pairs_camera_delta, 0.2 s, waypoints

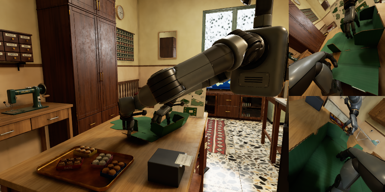R 118 197 1216, -5 98 19, -78 8 -62, 96, tips 17 -12 121, 29 106 123, 6 107 124, -18 107 121. L -79 207 1004, -1 97 22, 7 22 -97, 24, tips 14 -18 109, 26 -72 109, 6 -43 75, -13 -40 67. Camera 400, -1 -99 -15

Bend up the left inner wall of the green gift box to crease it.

R: position x=+2 y=+14 z=+2 rotation rx=-0.1 ry=+0.4 rz=-1.2 grip=-8 thumb thumb_x=+1 thumb_y=+4 thumb_z=+1 index index_x=+0 index_y=+1 index_z=+0 middle middle_x=+0 middle_y=-1 middle_z=+1 ring ring_x=+0 ring_y=+0 ring_z=+0 | L: position x=+3 y=-3 z=+4 rotation rx=+0.3 ry=-0.4 rz=-0.5 grip=-5 thumb thumb_x=+7 thumb_y=-5 thumb_z=-2 index index_x=+0 index_y=+1 index_z=+0 middle middle_x=+0 middle_y=+0 middle_z=-1 ring ring_x=+0 ring_y=+0 ring_z=+0
